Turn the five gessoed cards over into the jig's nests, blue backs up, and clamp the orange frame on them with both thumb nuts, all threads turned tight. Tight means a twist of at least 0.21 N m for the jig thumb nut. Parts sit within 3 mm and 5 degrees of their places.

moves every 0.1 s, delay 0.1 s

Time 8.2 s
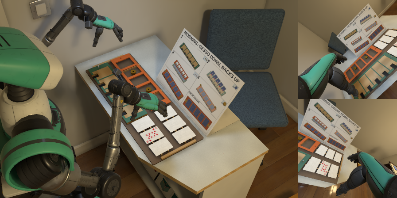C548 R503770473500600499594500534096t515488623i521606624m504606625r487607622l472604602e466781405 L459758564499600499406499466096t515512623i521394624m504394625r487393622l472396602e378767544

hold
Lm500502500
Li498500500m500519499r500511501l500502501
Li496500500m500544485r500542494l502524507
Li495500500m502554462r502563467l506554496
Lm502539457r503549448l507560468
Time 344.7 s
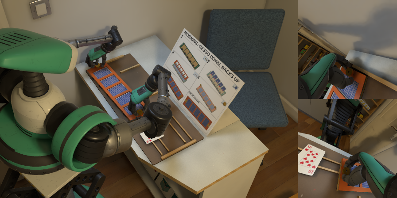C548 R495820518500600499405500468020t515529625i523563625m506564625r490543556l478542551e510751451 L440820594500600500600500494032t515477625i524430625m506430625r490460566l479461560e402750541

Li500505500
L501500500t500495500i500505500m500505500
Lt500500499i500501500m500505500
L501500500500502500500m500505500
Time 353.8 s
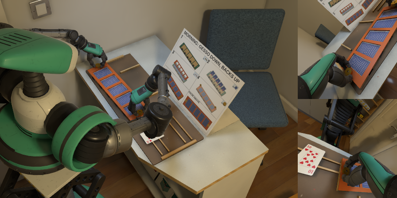C548 R495820518500600499405500468020t515528624i524563625m506564625r490543556l478542551e511751451 L440820594500600500401500485021t515469624i524433625m506433625r490458556l478458551e355737546

L499500498500479501500m500498500r500501500e493487500
L499500498500470500500t500501500i500497500m500498500
L498500498500470500500t500502500i500497500m500498500
L499500498499471500500
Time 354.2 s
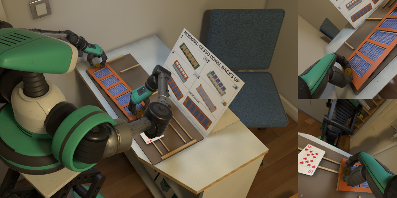C548 R495820518500600499405500468020t515528624i524563625m506564625r490543556l478542551e510751451 L440820594500600500407500464025t514471624i524431625m506431625r490459556l478458551e354734546

L499500499499471500500i500501500
L499500498500467500500i500502500
L499500499500461501500
L499500500501456501500m500502499
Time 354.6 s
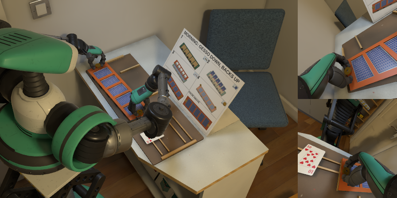C548 R495820518500600499405500468020t515528624i524563625m506564625r490543556l478542551e510751451 L440820593500600499425499434029t514473624i524430625m506428625r490459556l478458551e352733546

L499500500501449500500i499502500
L500500500501443500500m500502499
L500500500500440501500i499503499m500501500e543515507
L501500499499439501500
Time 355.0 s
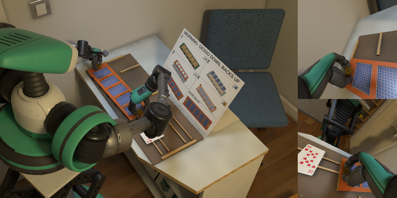C548 R495820518500600499405500468020t515528624i524563625m506564625r490543556l478542551e510751451 L439820593501600500489500401028t514473624i524430625m506429624r490459556l478458551e359739547

L501499499500439501500i500503499m500501501
L501500499500439501500m500501500
L501500499499439501500e557513494
L501500499499440500500
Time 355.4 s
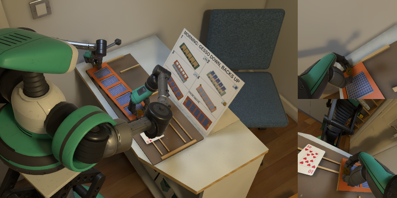C548 R495820518500600499405500468020t515528624i524563625m506564625r490543556l478542551e510751451 L440820593501600501566500425027t514473624i524432625m506430625r490459556l478458551e379745547

L502499500499449500500i500499500
L501500499499461501500
L500500499499478501500
Lt501502500i500499501r500501502l500501502
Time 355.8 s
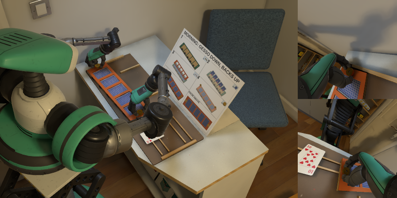C548 R495820518500600499405500468020t515528624i524563625m506564625r490543556l478542551e511751451 L440820593500600500599500486027t514473624i524432624m506431625r490459556l478458551e398748543

hold
hold
Lt500501500i500499500m500499501r500500502l500500502
Lt500501500r500499504l500500503
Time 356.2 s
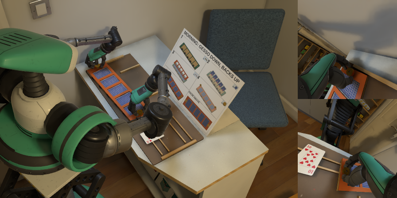C548 R495820518500600499405500468020t515528624i524563625m506564625r490543556l478542551e510751451 L440820593499600500600501494029t515475624i524431625m506431625r490459558l478459553e401748543

L500499501t500501500r500499504l501502505
Lt500501500r500500504l501502503
Lr500500502l501501503
Lr500500502
L500500500r500500502
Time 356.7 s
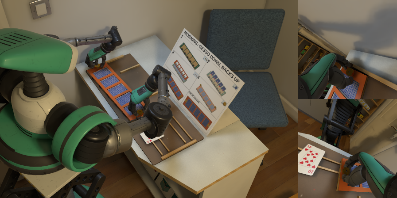C548 R495820518500600499405500468020t515528624i524563625m506564625r490543556l478542551e510751451 L440820593499600500600501494031t515476624i524430625m506430626r490459564l479461559e401748543

hold
L500500501t500496500i500505500m500505500r500501501
L501501501501500499500
L501501501t500496500i500505500m500506500
Lt500496500i500501500m500506500
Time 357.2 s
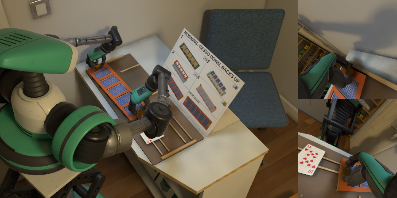C548 R495820518500600499405500468020t515528624i524563625m506564625r490543556l478542551e510751451 L440820593500600500600500493024t515473624i524434626m506434626r490460566l479461559e401748543

Lt501500500m500501500
Lt501495499i499503499m500502498r500500499l500500499
R500500500500505500500 L500500500500507500500t501491498i499505499m500504498r500500497l500500497
R500500500500514500500 L500500500500519500500t501492498m500504498l501500497
R500500499500526500500 L500500500500535500500t500492498i500506499m500505498r500500497e466495511
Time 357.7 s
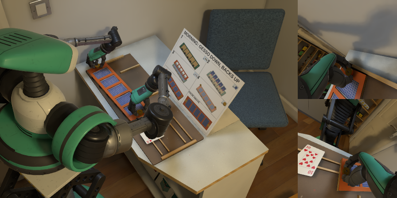C548 R495820518500600499404500472020t514528624i524563625m506564625r490543556l478542551e511751450 L440820594500600500599500487021t515472624i523434625m506436625r490460564l479461557e400748543

R499500499500537500500 L500500500500550500500r500500497l501499498
R499500500500543500500 L499500500500559500500t500491498l501500498
R499500500501545500500e521504456 L500500499500562500500t501489497i499506498m500505498r500500497l500500498e446485507
R499500500501546500500 L500500499500562500500t501488497i499506498m500506498l500500498
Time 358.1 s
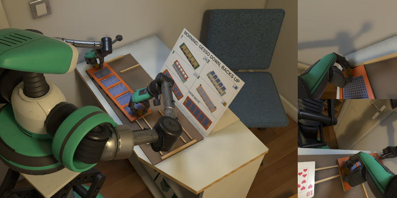C548 R495820518500600498403501522020t514528624i523563625m506564625r490543556l478542551e518754438 L440820594500600500568500427021t515472624i524435626m506436625r490460561l479461555e383746547

R499500500501546501500 L500499498500561500500r500499497l500500498
R499500500501546501500 L500500498500561500500i499507498l500499498
R499500500501545500500 L501500498500562499500e456483494
R499500500501542500500 L501499498500558499500r500499499l500499499
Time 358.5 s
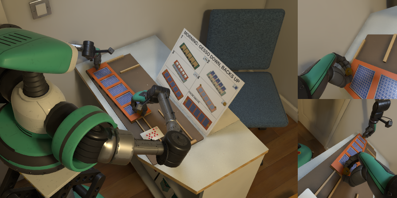C548 R495820518500600499435500576020t514528624i523562625m506563625r490543556l478542551e524754423 L440820594499600500490500401020t515470624i524434625m506436625r490459558l479460552e363740547

R499500500501536501500e499509484 L501499498500549499500
R499500501500531501500 L501500498499542499500e489487499
R499500501500527500500 L501500498499537499500t502491497i498508498m500508497r499499499l500499499
R500499501500524500500 L501499499499532499500
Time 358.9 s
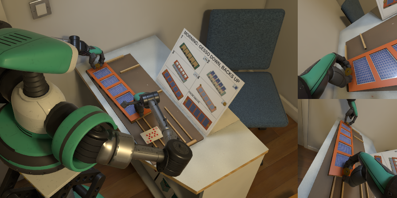C548 R495820518499600500478500597020t513527624i523562625m506563625r490543556l478542551e525756415 L440820594499600500430500429020t513470624i524435625m506435626r490459557l478459552e353734546

R500499501501522500500 L501499499500528499500
R500499501500515500500t504515497 L502499499500519499500t504489497r500499499
hold
L502499499
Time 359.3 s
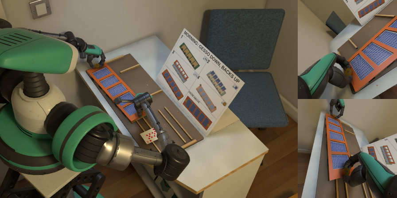C548 R495820518499600501503499600020t513527624i523562625m506563625r490543556l478542551e523760414 L439820594500600501410500456020t514472624i523436625m506436625r490457556l478458551e353732546

hold
hold
R499500500500504499500t503509498i499497499m500497499 L502499499499503500500t501493499i500504499m500503499
R499500500500506499500t501501500i500499500m500499500 L502499499499505500500t500499500i500501500m500501500
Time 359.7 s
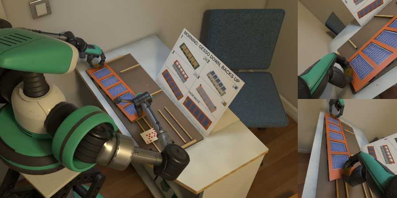C548 R495820518499600500503500600020t513527625i523562625m506563625r490543556l478542551e523760414 L439820594500600501410500456020t515472624i523436625m506436625r490457556l478458551e353732546

R500500500500498500500t500499500i500501500m500501500 L501499498499495500500t500501500i500499500m500499500
R500500500500487500500t500499500i500502500m500501500 L501500497499482500500t500501500i500498500m500498500
R501500500499480500500t501499500i500503500m500502500 L501500497499472500500t500502500i500498500m500498500
R500500500499477500500t500498500i500503500m500503500 L501500498499467500500t500503500i500497500m500498500
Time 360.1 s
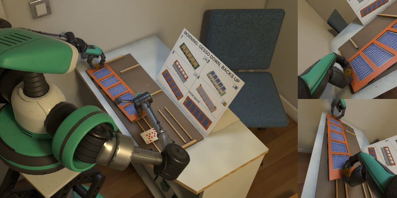C548 R495820518499600501496499600024t513525625i523563625m506565625r490543556l478542551e523760414 L440820594500600501415500447024t514473624i524434625m505433626r490457556l478458551e353732546

R501500500499475500500t501496499i500505500m500505499r500498502l500499502 L501500500499465500500t500502500m500499499
R501500499500474500500t501497499i500505500m500504500r500499503l500499503 L501500501499463500500m500500499
R501500500500468500500t502500500r500498507l501498506 L501500501499456501500
R501500500500461500500r500500504l501500504 L501499500500446501500e528511506
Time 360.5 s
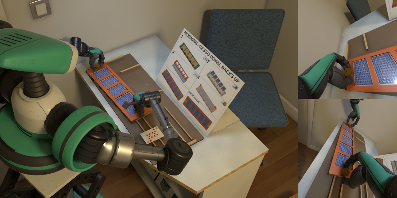C548 R495821518499600500462500592033t514522624i523569625m506570625r490542559l478541553e525756416 L440820593500600499449500414030t514476624i524431625m505430625r490457556l478458551e353734546

R501499500500456500500r500500502l500500502 L502499500500439501500
R500498500500454500500r500500502l500500502 L502499501500436501500m500502499
R499499500500453500500 L501501501499435501500m500503499e555516504
R500499501500452500500r500500502 L501500500500435501500
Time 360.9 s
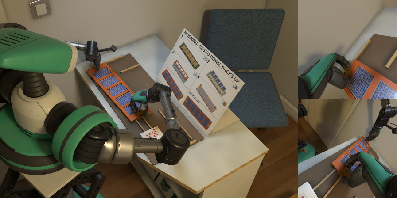C548 R495820518500600500416500555032t515523625i523570625m506570625r490541563l478540557e524754425 L440820593501600499528499404030t514476624i524431625m505430625r490457556l478458551e366739548

R500499501500452500500r500500502l500500501 L501499501500435502500
R500499500499453500500 L501499500499435502500
R500499499499458499500r500499501l501500501 L501499499499442501500m500502500e556509487
R500499499499466499500r500499501 L501500498499453501500
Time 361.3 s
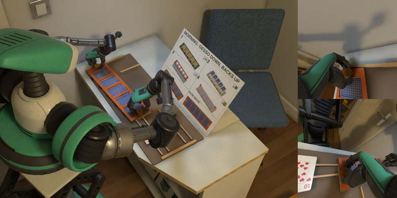C548 R495820518499600500400499493032t515523625i523570625m506570625r490541565l478540559e516754442 L440820594501600499592499460029t514476624i524431625m505431625r490457556l478458551e388746547

R500499499500479499500l501499501 L500499498500471501500
L500500497500487500500
R501500499 L500499499500497500500
R500500500499500499500
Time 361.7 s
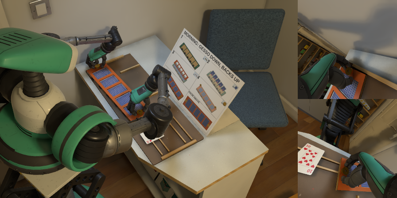C548 R495820518500600501405500469032t515523625i523570625m506570625r490540566l479539560e511751450 L440820593501600499600499494029t514476624i524431625m505432625r490457556l478458551e401747543

R500500500 Li499500500
hold
R500500499500500500500t500505500i500497500m500496500 Lt501497500i500501500m501500500r500503510l501503509
R501500498t500506500i500496500m500495500 L499499501t501496500
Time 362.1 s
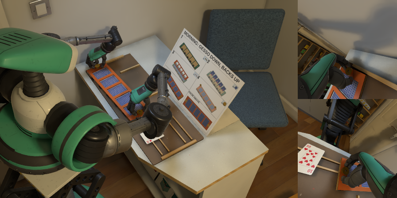C548 R495820518501600500405500468032t515523625i523570625m506570625r490540566l479539560e510751451 L440820593500600499600499494029t514476624i523431626m505432625r490457556l478459551e401747543

R501501498t500506500i500496500m500495500 L498499502501500501500t501496500i501500500r500501508
R501501498t500503500i500496500m500495500 Lt500496500
Rt501502499i501500500m500499499
Rt502517495i499494498m500493497r500500498l500500499 Lt501493498i499505499m500504499
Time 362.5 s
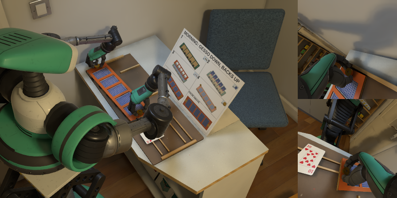C548 R495820518500600500405500468023t514527625i524566625m506565626r490540566l479539560e510751450 L440820594500600500600500494025t515472624i524431626m506432625r490460566l479461560e402747543

Rt504530489i498488496m499487494r500500497l500500497 Lt503480493i498512497m499511496r500500497l500500498
R500501499t505536484i498484494m499483492r500500497 L499501500t504468486i498517494m499516493l501500497
R500502499r500500497l501500497 L499502500t504468486i498515495m499517493r500500497
R499503499i498484495m500482493r500500497 L499503500t504468486i498515495r500500497l501499497
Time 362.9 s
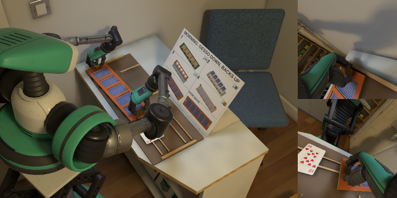C548 R496820518500600500405500468019t514531624i524564624m505565625r490540563l479539557e511751450 L440820594500600500600500494019t515469623i523435624m505434624r490460563l479461557e402747543

R499504499r500500497l501501498 L499505500r500500497
R499505499m500482492r500500497l500500498 L499506500r500500497l500500498
R500506499 L499506500r500500497l500500498
Rr500501497l500500498
